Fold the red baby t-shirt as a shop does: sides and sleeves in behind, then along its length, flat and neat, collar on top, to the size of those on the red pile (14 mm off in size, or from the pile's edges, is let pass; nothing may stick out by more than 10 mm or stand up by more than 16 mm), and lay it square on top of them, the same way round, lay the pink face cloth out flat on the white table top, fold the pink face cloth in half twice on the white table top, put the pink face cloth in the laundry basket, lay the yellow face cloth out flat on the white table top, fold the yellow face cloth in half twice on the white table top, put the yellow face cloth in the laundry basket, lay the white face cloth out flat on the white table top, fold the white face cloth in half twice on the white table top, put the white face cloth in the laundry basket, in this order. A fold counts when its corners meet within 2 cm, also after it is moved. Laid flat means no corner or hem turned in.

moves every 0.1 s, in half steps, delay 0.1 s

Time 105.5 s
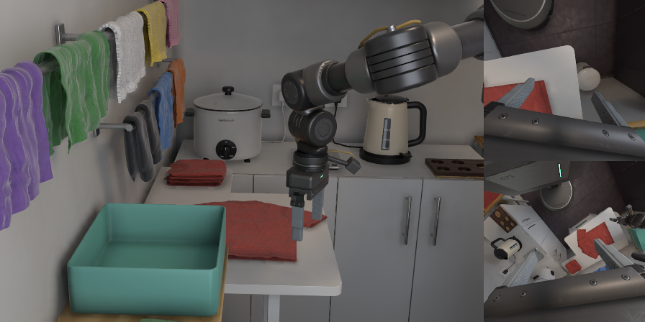C518 R605493648500600500457500410110e666439682 L536634561500600500457500410110e564540514

hold
L501500503
L499500504 B500500502
R501500498 L498500506 B500500504
R499500497500498500500 L497500505500502500500 B500500507
R499500494 L497500508 B500500509
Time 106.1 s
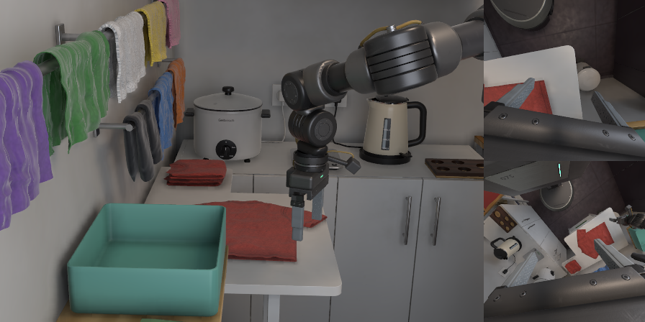C518 R605493647500600500458500409110e666439681 L536634560500600500458500409110e565540514

R497500493500498500500 L496498509500502500500 B500500511
R500500493500498500500 L494498515500502500500 B500500513
R499500494 L491500520500504500500 B500500515
R499500497500498500500 L489500526500506500500 B500500516
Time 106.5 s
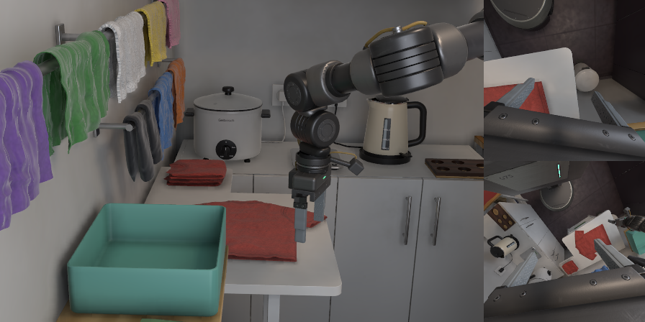C518 R604493644500600500462500408110e664440680 L537634558500600500459500409110e567540512

R499500497 L487500530500506500500 B500500517
R499500497500498500500 L484500533500506500500 B500500519
R501500496 L485500536500508500500 B500500521
R501500496500498500500 L484498537500508500500 B500500522
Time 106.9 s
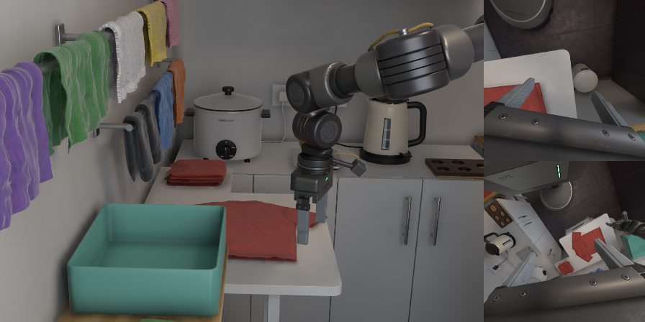C518 R603493639500600500467500405110e661440678 L538634556500600500460500408110e569541511

R501500496 L481498541500508500500 B500500522
R499500497 L479500544500508500500 B500500523
L477500547500510500500 B500500524
R500500500 L479500548500510500500 B500500524
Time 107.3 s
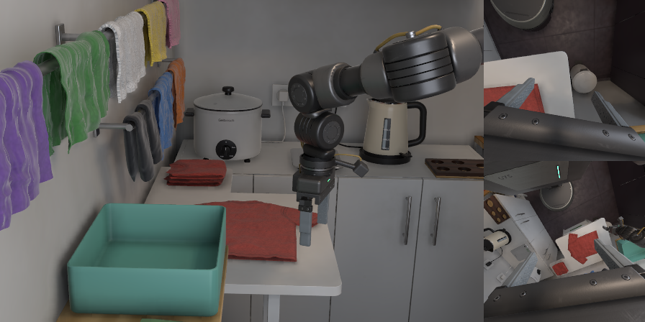C518 R602493633500600500475500403110e658440676 L539634554501600500461500408110e571542510

R500500500500498500500 L477498550499510502500 B500500525
R501500498 L477500550499510502500 B500500525
L476500552500510500500 B500500525
L476500552500510500500 B500500525
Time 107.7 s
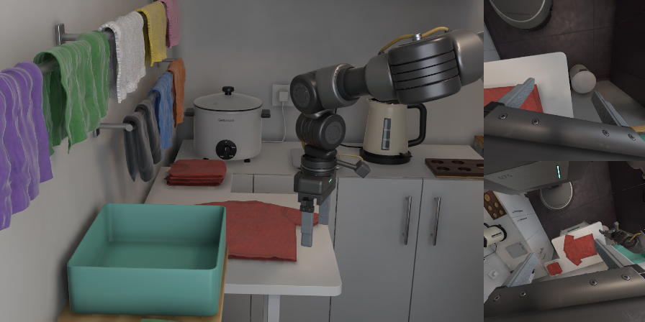C518 R602493627500600500483500402110e654440674 L539634554500600499462500408110e574543510

L476498552500510500500e468494546 B500500524
R499500502 L476498552500510500500 B500500523
L476498552500510500500 B500500522
R501498503 L476500549502510501500 B500500522
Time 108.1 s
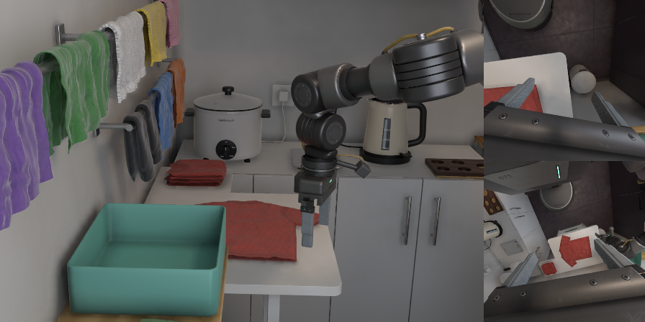C518 R602493621500600500490500401110e651440672 L539634553500600500462500408110e575542512

L477500547502510501500 B500500521
R501500503500502500500 L479500544500508500500 B500500519
R499500504 L481500545500508500500 B500500517
R500500507 L482500543500508500500 B500500516
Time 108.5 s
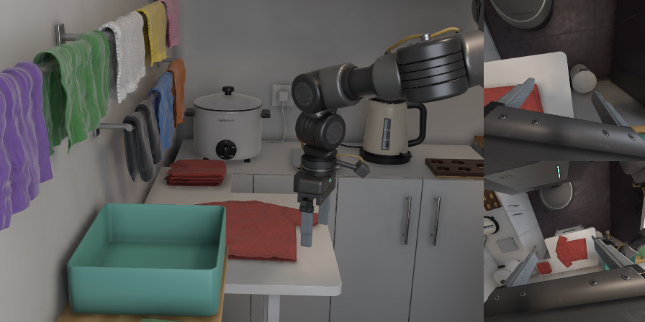C518 R602493617500600500495500400110e648440670 L539634554500600500461500408110e577543513

L483500539500508500500 B500500515
R501500506500502500500 L483500535500508500500 B500500513
R499500504 L486500531500506500500 B500500511
R499500504500502500500 L488500528500506500500 B500500509
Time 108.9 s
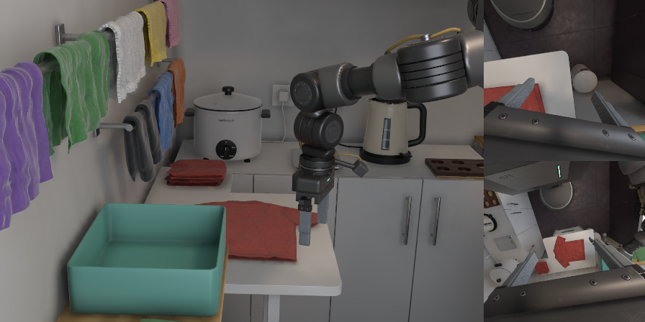C518 R602493614500600500499500400110e646440669 L538634555500600500461500408110e578544516

R499500504500502500500 L488498524 B500500507
R500500507 L491498520499504502500 B500500504
R500498507500502500500 L492500519 B500500502
R500498507 L491500523500504500500
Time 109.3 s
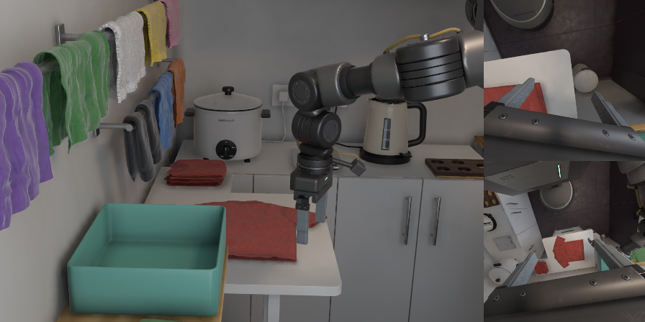C518 R602493614500600500499500400110e645440669 L538634557500600500460500408110e578544518

R501500506500502500500 L495500518500504500500 B501500500
R501500506500502500500 L501500513 B503500500
L507500505 B505500500
R497500501 L510500502 B506500500
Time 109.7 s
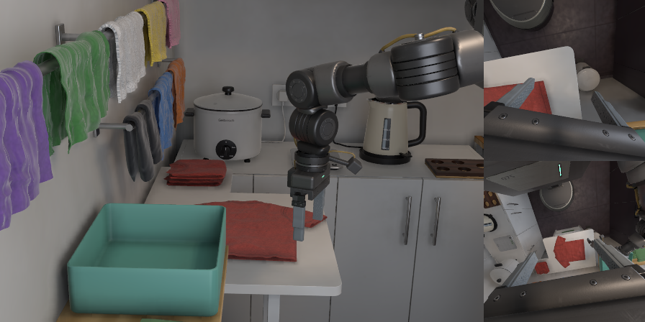C518 R602493615500600500498500400110e645440670 L536634560500600500458500409110e576544521

L513500499 B507500499
L518500498 B508500500
L523500499 B510500500
L524500500 B511500500
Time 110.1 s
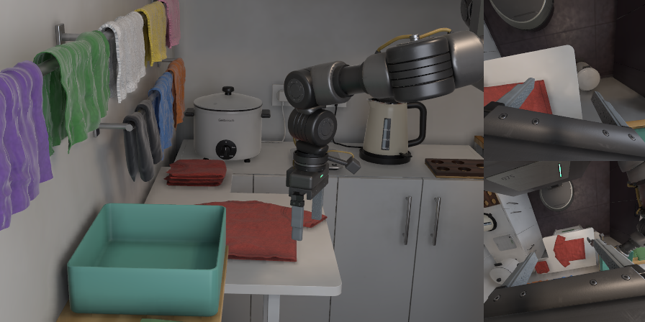C518 R599493615500600500498500400110e642440670 L536634560500600500458500409110e574544520

L526500501 B512500500
L527502499 B513500500
L530500499 B514500500
L533500498 B515500500
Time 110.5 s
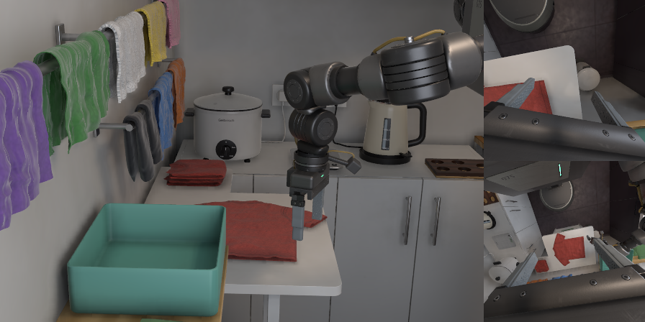C518 R594493615500600500498500400110e637440670 L536634561500600500458500409110e571545516

L534500500e509496484 B516500500
L536500501 B516500500
L534498500 B516500500
L537500499 B517500500
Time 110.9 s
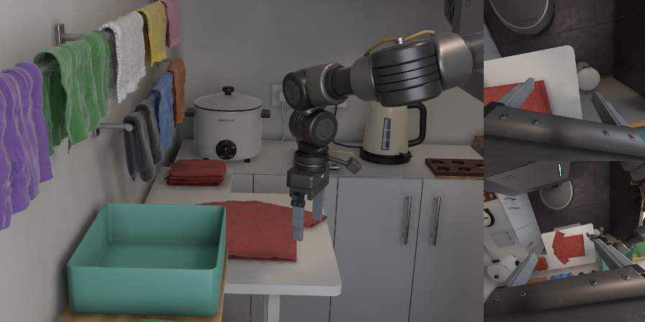C518 R588493615500600500498500400110e630439671 L536634560500600500458500409110e566545513

L537500499 B518500500
L537500499 B518500500
L537500499 B517500500
L539500500 B517500500
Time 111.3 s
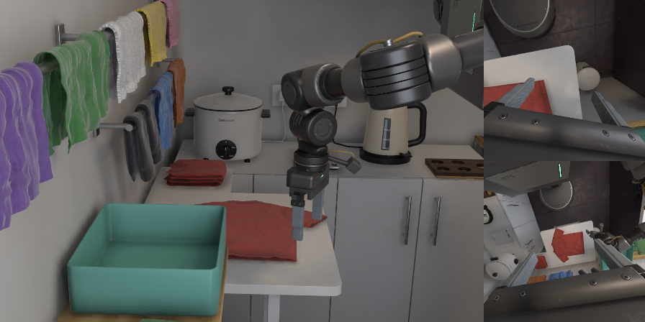C518 R580493615500600500498500400110e623439671 L536634560500600500458500409110e561545510

L539500500 B517500500
L537500499 B517500500
L534500500 B516500500
L533500498 B515500500
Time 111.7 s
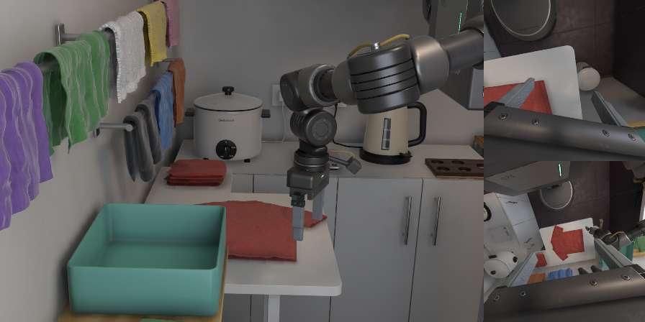C518 R573493615500600500498500400110e616439671 L536634560500600500458500409110e556546508

L532500500 B514500500
L532500500 B513500500
L529498501 B513500500
L524500500 B511500500
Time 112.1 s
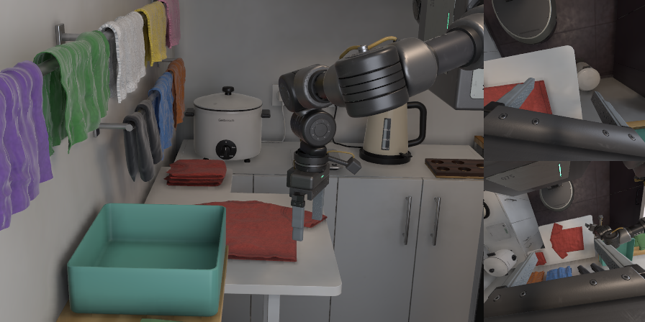C518 R567493615500600500498500400110e610439671 L536634560500600500458500409110e551547506

L522500500 B510500500
L520500499 B509500500
L517498500 B508500500
L516500499 B506500500
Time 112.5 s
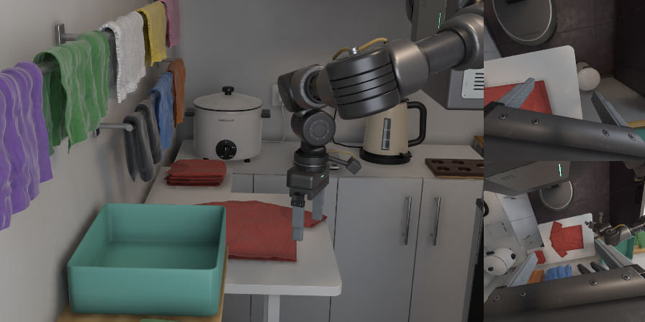C518 R562493615500600500498500400110e605439671 L536634560500600500458500409110e548547505

L512500501 B505500500
L510500500
B502500500
hold
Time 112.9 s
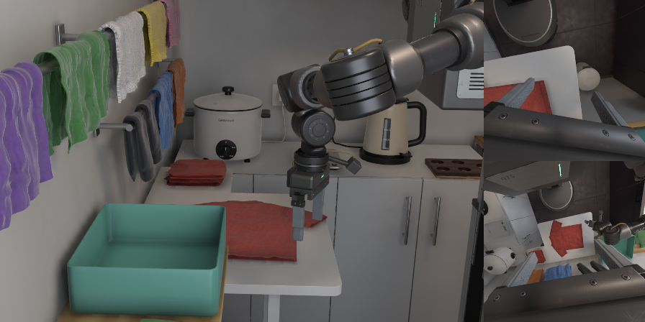C518 R560493615500600500498500400110e603439671 L536634560500600500458500409110e546548505

hold
hold
hold
R499502502500502500500
R494504501500506500500
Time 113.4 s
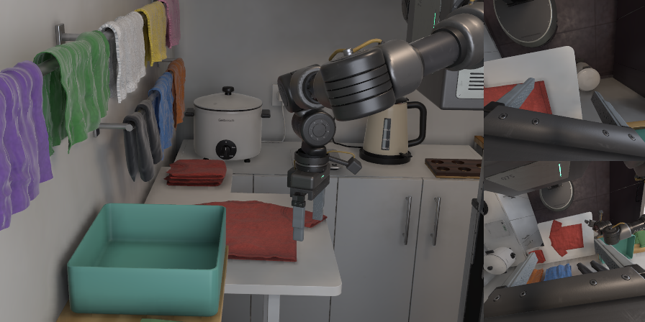C518 R560493615500600500498500400110e603439671 L536634560500600500458500409110e546548505

R491508503500510500500
R485512504500516500500
R481518506500522500500
R477522506502526501500
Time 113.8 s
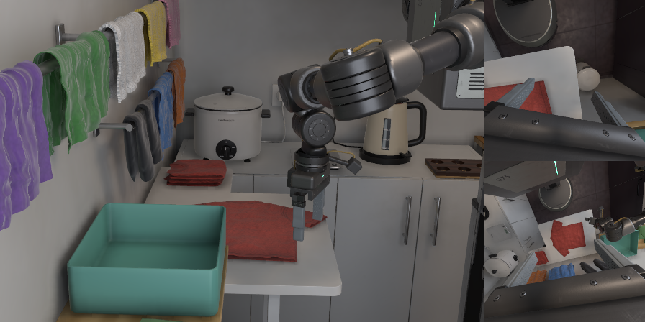C518 R558495616500600500490500401110e601440672 L536634560500600500458500409110e546548505

R473526508503530499500e478506504
R470530508503534499500e474506506
R469534510500540500500e467508509
R465540512502546501500e458512508
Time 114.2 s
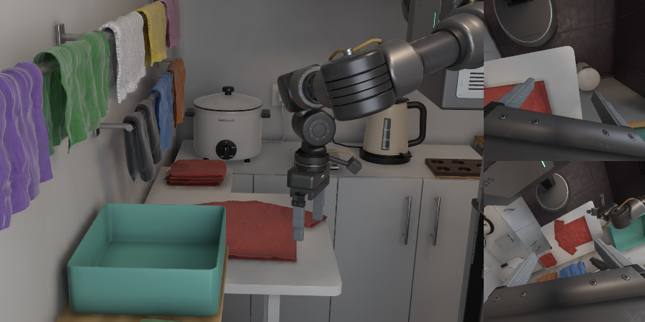C518 R553500617501600501469501405110e596441672 L536634560500600500458500409110e546548505

R462544513502550501500e457514506
R459550513502552501500e452516506
R458554512502554501500e450520509
R457560516503560502500e448522508
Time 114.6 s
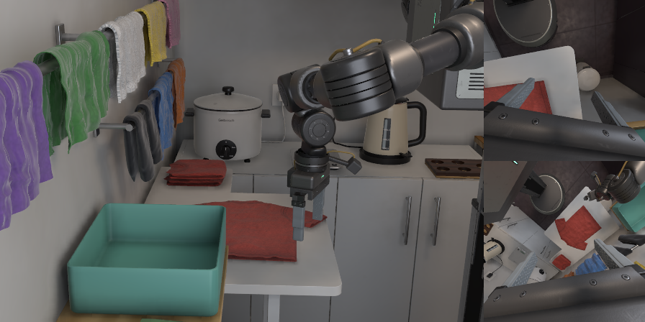C518 R545509620501600502439502421110e588444674 L536634560500600500458500409110e546548505

R459562518503564502500e445524508
R459568518503566502500e443528509
R459572518503568502500e440530509
R460576519504572505500e440534509
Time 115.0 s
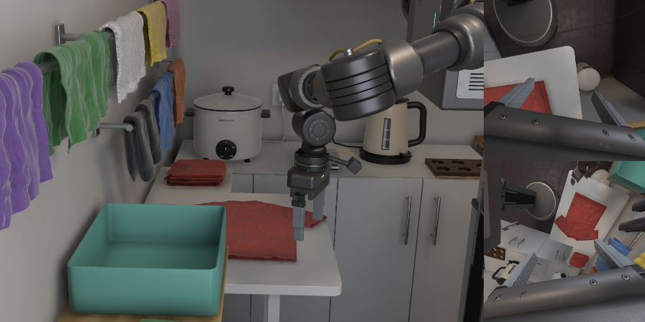C518 R537522623501600504412503453110e577449675 L536634560500600500458500409110e546548504

R462580520504574505500e439538511
R466584520504576505500e439544511
R469586520504576505500e439546511
R474590521504578508500e440550512
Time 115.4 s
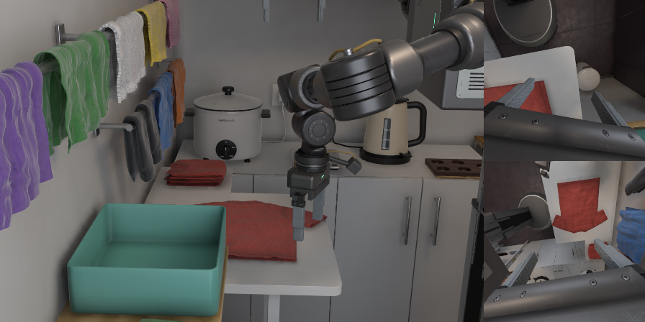C518 R530538627501600507400501502110e565456677 L536634560500600500458500409110e546548505

R477592523504580508500e440552512
R482594522504580508500e443556512
R485594521503580507500e445558513
R489596519502582508500
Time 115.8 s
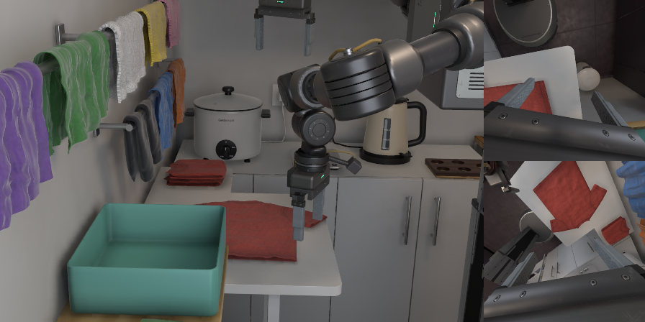C518 R525556631501600509415496553110e553466679 L536634560500600500458500409110e546548504

R494596520503582509500
R499596519503580509500
R505594518502578508500
R509592516500578510500
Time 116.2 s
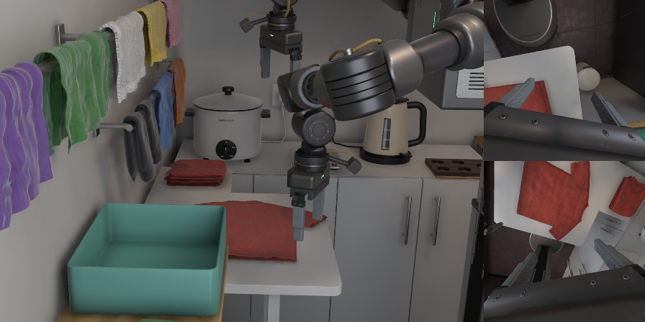C518 R524575634500599511455490589110e543479681 L536634560500600500458500409110e546548505

R513590516500578510500
R517588514500576510500
R521586512499574509500
R524584512497574508500
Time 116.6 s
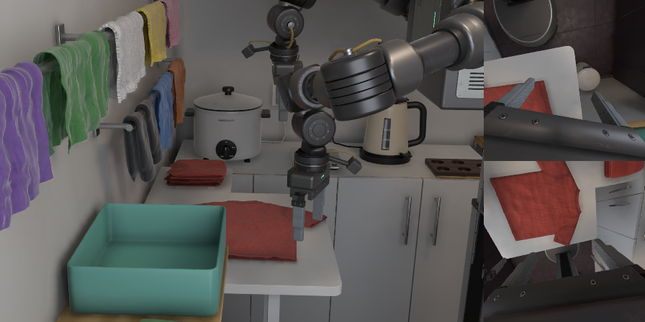C518 R527592637500599511506489599110e535494684 L536634560500600500458500409110e546548505

R526580511497572508500
R529574511497570508500
R531570507497566508500
R533566506497564505500
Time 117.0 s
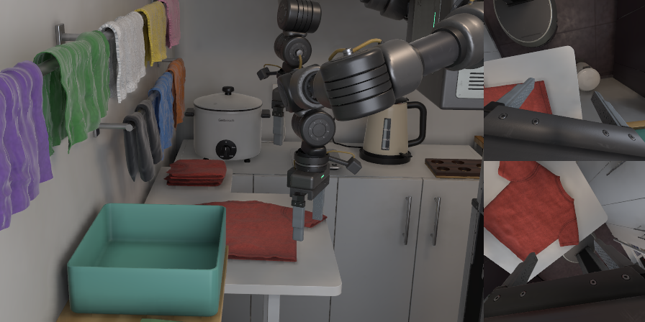C518 R532608639499600509552493585110e530508686 L536634560500600500458500409110e546548505

R534562504497562505500
R535558505497560505500
R535552505495556504500
R534548504495552504500
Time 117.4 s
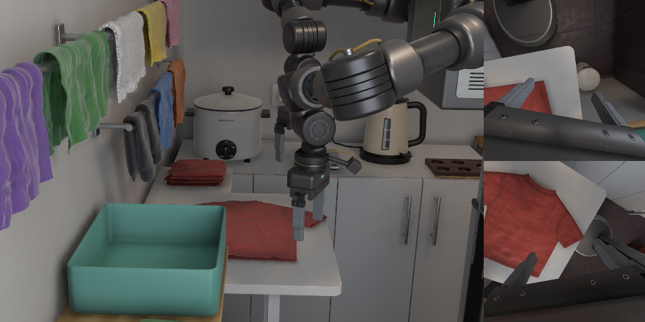C518 R538620640499600507582497557110e528520687 L536634560500600500458500409110e546548505

R532544503496550502500e497558508
R532540503496546502500e500558507
R532536500494542501500
R529532501494538501500
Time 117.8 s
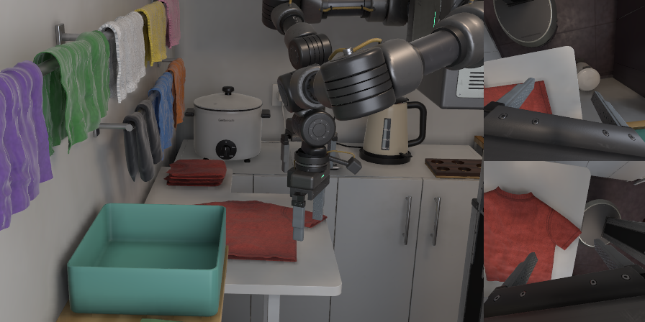C518 R545629641499600504596499527110e528532689 L536634560500600500458500409110e546548505

R526528501497534501500
R524522500497528501500
R520518499497524501500
R517516500497522501500
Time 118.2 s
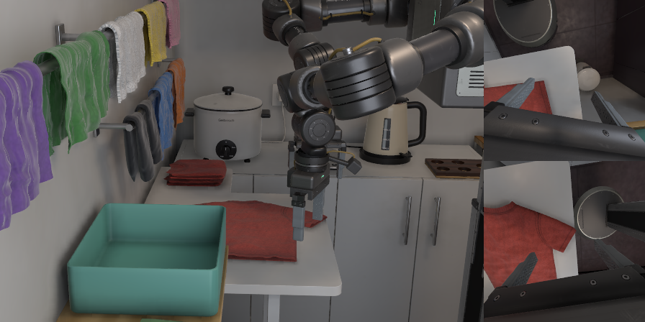C518 R550634641500600501600500505110e528539689 L536634560500600500458500409110e546548505

R514512500498518499500
R512510501498512499500
R507506500498506499500
R503502499500504500500
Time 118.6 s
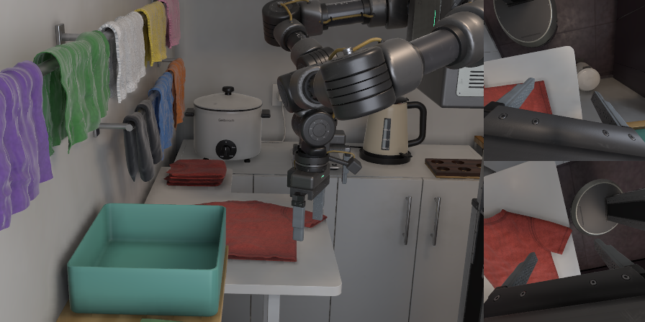C518 R552636641500600500600500494110e528542690 L536634560500600500458500409110e546548505

hold
R500500500500500500500
hold
hold
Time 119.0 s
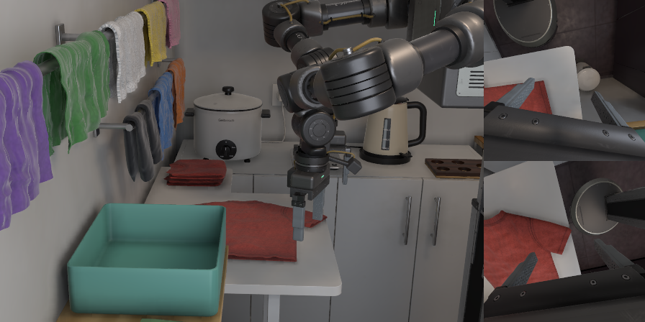C518 R552636640500600500600500493110e528543690 L536634560500600500458500409110e546548505

R500504500500500500492 L499506509500514500492e490492510
R500510500500500500484 L496514519500530500484e482488519
R498516499 L495518525500540500500e475484529
R497516501500500500482 L495518525500540500488e476486532
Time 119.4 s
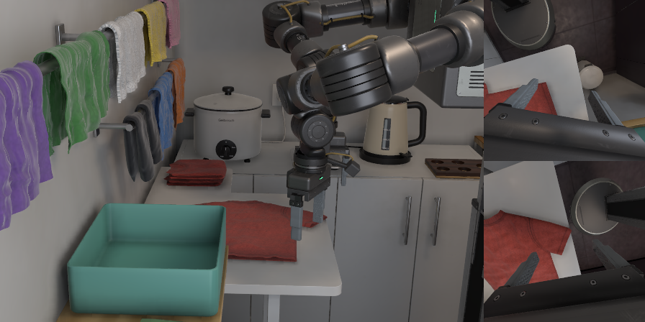C518 R552638640500600500600500493096e529543690 L536636563500600500447500415094e545546506

R497516501 L495516525500538500500e479494530
R500514500500500500492 L496518524500538500492e483504527
R498516499 L496518524500540500500
R499516497500500500492 L496518524500540500491
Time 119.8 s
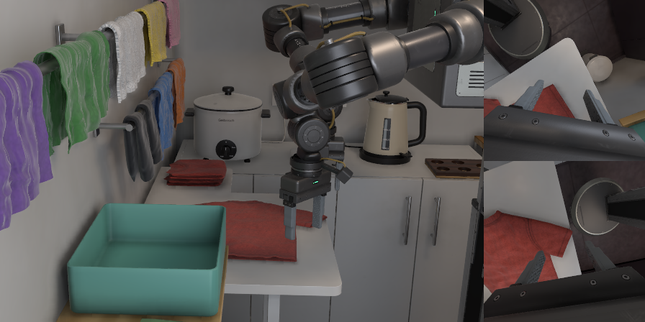C518 R552641640500600500600500493077e529546690 L535639567500600500426500432077e540545512

R498514499 L495516525500540500500
R500514500499500502492 L495518525500538500492
R499516502 L495518525500538500500
R500516500500500500491 L496518524500538500492
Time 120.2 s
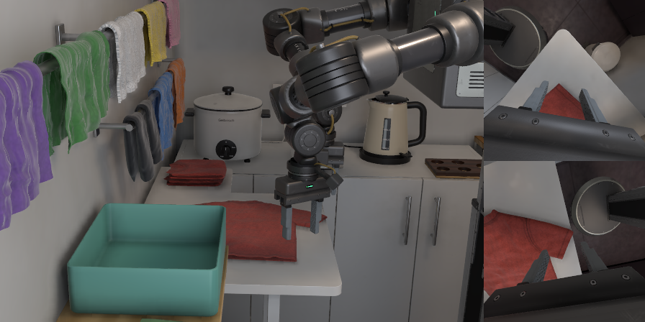C518 R552644640500600500600500493061e529548690 L534643572500600500411500454060e538548517

R498516499 L496518524500540500500
R498514499500500500492 L494518523500540500492
R498514499 L494518523500540500500
R498516499500500500492 L495518525500538500492
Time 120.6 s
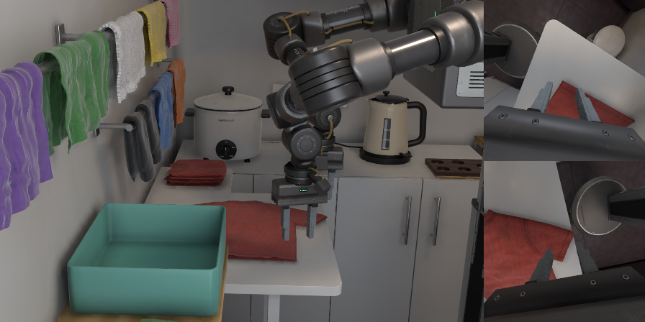C518 R551647640500600500600500493044e530551690 L533646577500600500402500480044e536550522

R498516499 L496516527502538501500
R500514500 L496516524502536501500e491502523
R500508500 L497510515500524500500
L498504506500510500500
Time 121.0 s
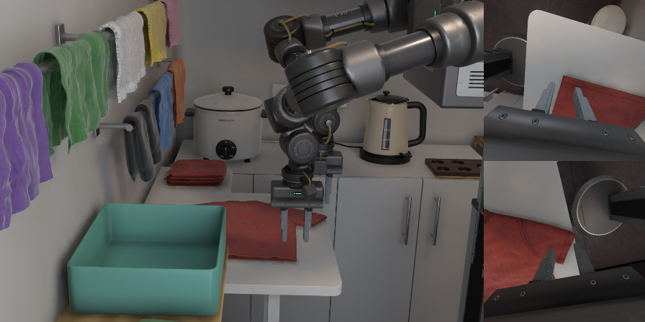C518 R551650640500600500600500493036e531553690 L532650581500600500400500505036e534552527

hold
hold
hold
R502514501 L501512498500500500497
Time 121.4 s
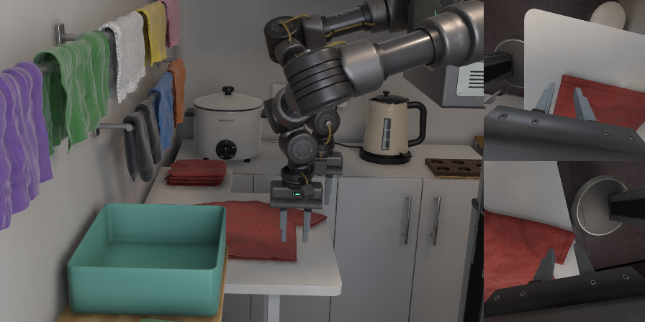C518 R551650640500600500600500493036e531553690 L532650582500600500400500507036e534551529

R503526502 L501526498500500500494
R505536503 L501536498
R505532503497500501500 L501532498
R503522502 L503522499
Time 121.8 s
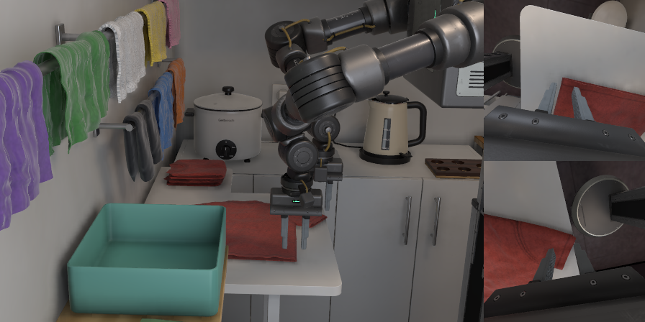C518 R552655640500600500600500493036e532557690 L532655581500600500400500507030e534554529

hold
hold
hold
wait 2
L500500500
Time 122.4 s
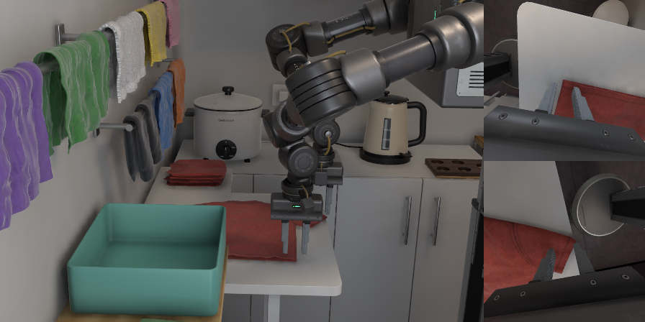C518 R552657640500600499600500493036e532559691 L532657581500600500400500507030e535556529

R500504500 L500504500
R500506500 L500506500
R502508501 L500508500
R502508501 L500506500
R500508500503500499500 L500508500
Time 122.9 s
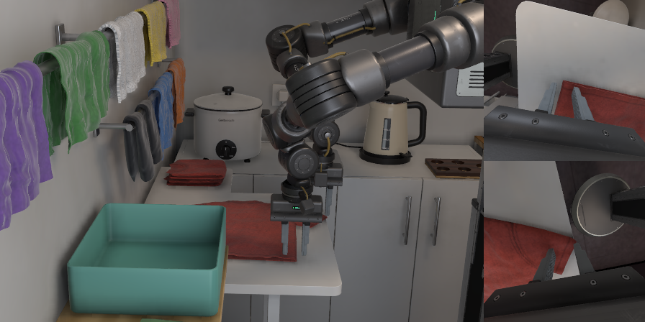C518 R552658640500600499600500493036e533560691 L532658581500600500400500507030e535557529

R500508500 L500508500
R500506500 L500508500
R500508500 L500506500
R500506500 L500506500
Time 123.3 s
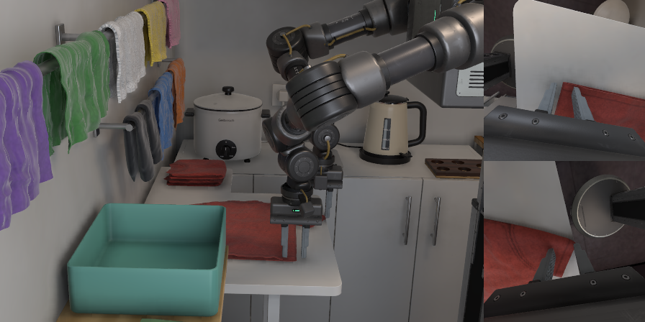C518 R552660641500600500600500493036e533561690 L532660581500600500400500507030e535558529

R502508501 L500508500
R502508501 L500508500
R500508500 L502508501
R500500500 L500500500
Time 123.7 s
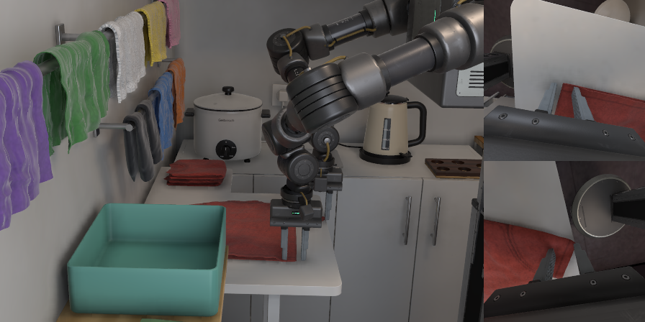C518 R552661641500600500600500493036e533562690 L532661581500600500400500507030e536559530

hold
hold
L500500500
hold
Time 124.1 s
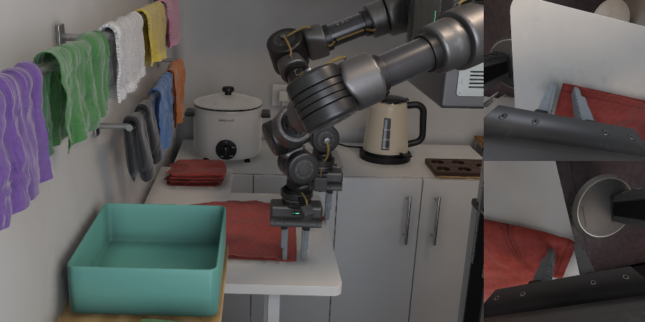C518 R552661641500600500600500493036e533562690 L532661581500600500400500507030e536559530

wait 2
R500502500 L500502500
R502504501 L500504500
L500506500
hold
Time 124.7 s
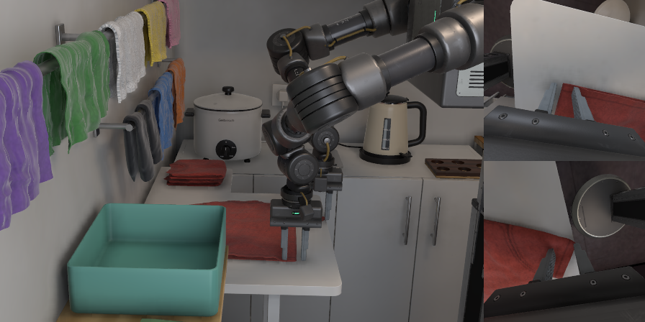C518 R552661641500600500600500493036e533562690 L532661581500600500400500507030e536559529

R500504500
R500506500500500500494 L500504500500500500496
hold
R500504500 L500506500
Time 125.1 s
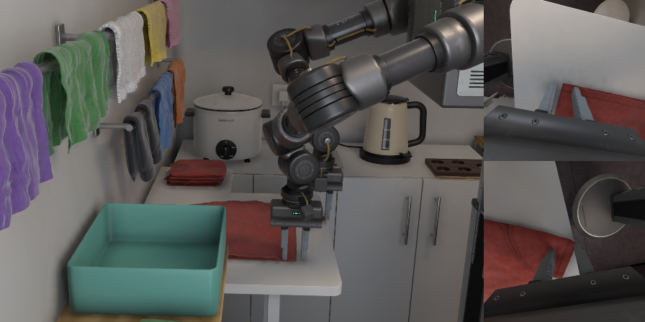C518 R552661641500600500600500494034e533562690 L532661581499600500400499507030e536559530

hold
R499504502500500500495 L501504498500500500497
hold
R499504502500500500495 L503506499499500497496
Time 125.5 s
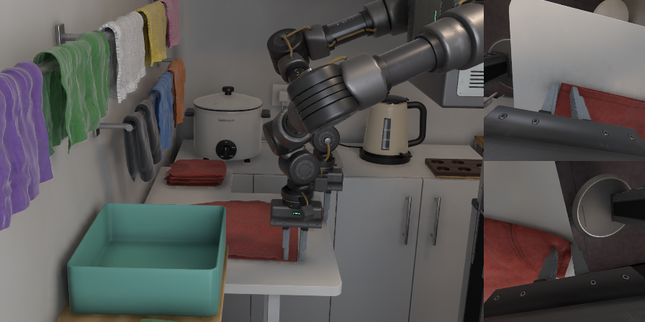C518 R552661640500600500600500494025e533562690 L532661581499600500400499507024e536559529

hold
R500506500500500500495 L503504499499500497495
hold
R500504500501500498495 L501506498500500500497
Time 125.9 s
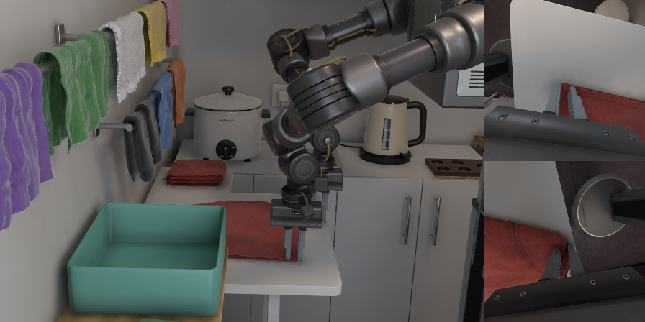C518 R552661640500600500600500494016e533562691 L532661581499600500400499507015e536559530

hold
R499504502500500500494 L501506498500500500494
R499504502500500500494 L501504498499500497494
L503506499499500497495
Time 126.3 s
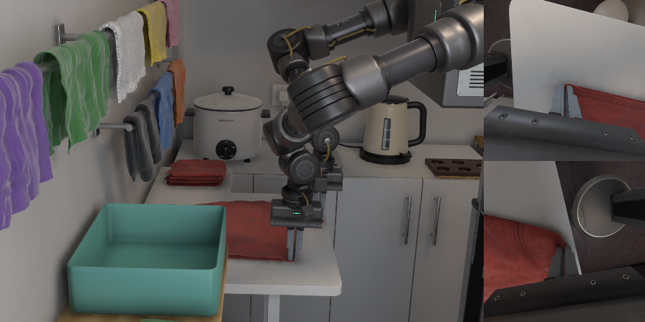C518 R552661640500600500600500494004e533562690 L532661581499600500400499507004e536559530

hold
R500506500
hold
L503504499
R499504502
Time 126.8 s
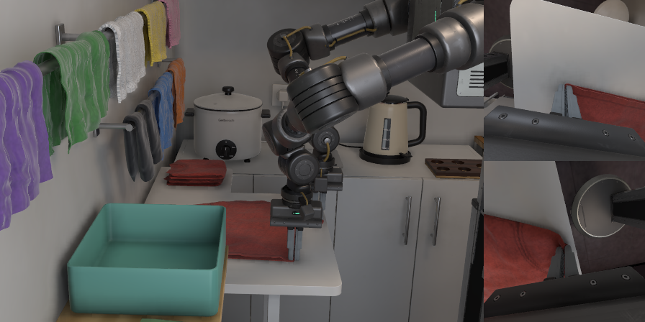C518 R552661640500600500600500494004e533562690 L532661581499600500400499507002e536559530

L500506500
hold
hold
hold
R500506500
L501504498
hold
L500506500
R499504502
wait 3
